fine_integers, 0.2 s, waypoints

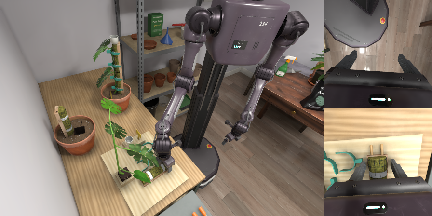R 405 -349 818, -10 14 -99, 84 54 0, 66. L 141 168 666, -27 9 -96, -44 88 20, 110. Base. Camera 870 -473 1665, -72 12 -68, 9 99 8
40452,-34894,81812,-14312,-26202,-1202,6555,14146,16770,66638,6948,-28093,-2211,11000,0,0,0

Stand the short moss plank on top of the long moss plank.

40342,-34683,80579,-14323,-26222,-1199,6555,14117,16802,66648,6863,-28161,-2186,11000,-45,-41,0
